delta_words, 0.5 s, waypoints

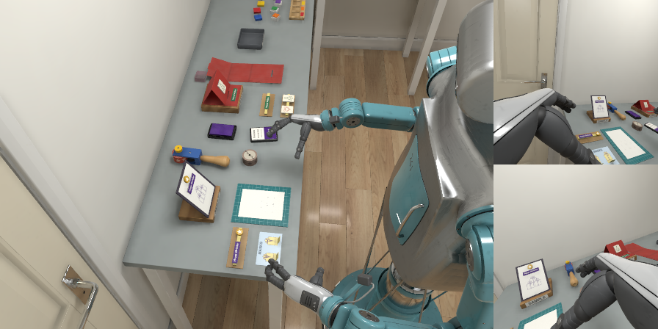R 66 992 860, -63 56 -54, -69 -8 72, 96, tips 15 -12 123, 21 106 124, 4 106 125. L 69 928 421, -6 60 79, 98 20 -7, 96, tips 15 12 123, 21 -106 124, 4 -106 125. Base. Camera 1157, -4 78 62, 100 5 0

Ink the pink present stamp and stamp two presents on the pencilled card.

R right 0 L near 1 B502476525
